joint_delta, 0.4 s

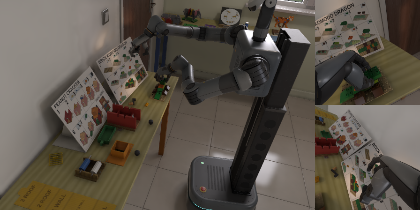R joints 50 54 -37 102 60 -71 24, 661 -178 252, 0 0 -100, 91 41 0, 28, tips 18 15 108, 27 77 109, 6 44 75, -13 40 67. L joints 57 5 -79 83 18 -68 93, 504 -239 71, -3 -24 -97, -99 16 -1, 26, tips 17 -25 123, 25 -67 125, 6 -67 124, -14 -43 56. Torso joints 661. Camera 424 1286 977, 5 -81 -59, -99 -12 7

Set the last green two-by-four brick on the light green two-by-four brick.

R500500500499501500499501t500500500i500500500m500500500r500500500 L498497499494498504500485t504472491i499516495m500512496r500500500
